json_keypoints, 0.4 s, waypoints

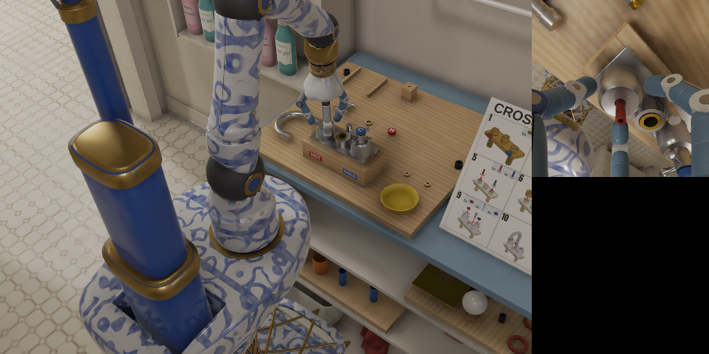R 391 40 863, 0 0 -100, 24 -97 0, 52, tips 0 -34 146, 30 17 147, -30 17 147. Base. Camera -485 -652 1799, 49 52 -70, 65 -76 -10
{"arm": {"points": [391.7, 40.2, 982.6, 383.0, 75.4, 862.7, 400.0, 5.4, 862.5], "thumb": [0.0, -33.5, 146.5], "index": [29.7, 17.0, 146.8], "middle": [-29.7, 17.1, 146.5]}, "base": [0.0, 0.0, 0.000]}

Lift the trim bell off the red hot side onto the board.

{"arm": {"points": [391.3, 39.8, 974.2, 382.8, 75.1, 854.3, 399.7, 5.3, 854.1], "thumb": [0.0, -34.2, 147.2], "index": [29.5, 16.8, 146.8], "middle": [-30.2, 17.5, 146.5]}}
